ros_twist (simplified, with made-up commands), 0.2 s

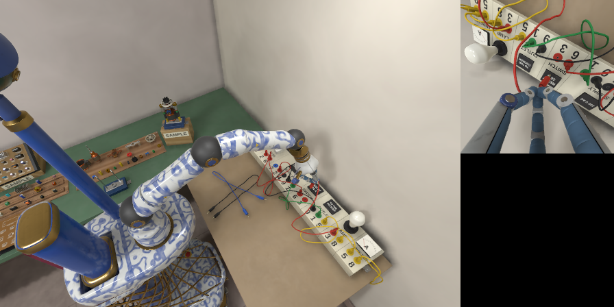R 726 -156 202, 30 -28 -91, 13 96 -26, 0, tips 0 -6 148, 5 4 148, -7 6 149. Base. Camera 235 -506 1052, 24 60 -76, 88 -47 -10

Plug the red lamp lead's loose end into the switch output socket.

twist: {linear: {x: 0.015, y: 0.001, z: -0.173}, angular: {x: -0.16, y: -0.02, z: 0.07}}
gripper: {position: 0.000}
thumb: {thumb_x: 0.000, thumb_y: 0.000, thumb_z: 0.000}
index: {index_x: 0.000, index_y: 0.000, index_z: 0.000}
middle: {middle_x: 0.000, middle_y: 0.000, middle_z: 0.000}
cmd_vel: {linear: {x: 0.000, y: 0.000}, angular: {z: 0.00}}
